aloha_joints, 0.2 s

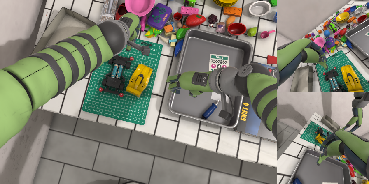R joints -14 52 -7 88 36 38 -102, 660 -14 669, 1 0 -100, 11 99 0, 36, tips 15 16 147, 23 66 144, 6 67 144. L joints 0 47 5 88 -63 22 48, 763 190 690, -6 0 -100, -100 5 6, 10, tips 15 -28 147, 22 -52 142, 6 -54 143. Torso joints 268. Camera 454 86 1480, 21 5 -98, 24 -97 0
[0.001, 0.813, 0.082, 1.535, -1.098, 0.387, 0.834, 0.08, 0.015, -0.028, 0.147, 0.022, -0.052, 0.142, 0.006, -0.054, 0.143, -0.252, 0.910, -0.119, 1.530, 0.621, 0.671, -1.784, 0.30, 0.015, 0.016, 0.147, 0.023, 0.066, 0.144, 0.006, 0.067, 0.144, 0.268]

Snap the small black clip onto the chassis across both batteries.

[0.001, 0.928, 0.111, 1.392, -1.069, 0.424, 0.786, 0.11, 0.015, -0.026, 0.146, 0.023, -0.056, 0.144, 0.006, -0.056, 0.144, -0.252, 0.911, -0.121, 1.525, 0.618, 0.676, -1.781, 0.30, 0.015, 0.016, 0.147, 0.023, 0.066, 0.144, 0.006, 0.067, 0.144, 0.268]
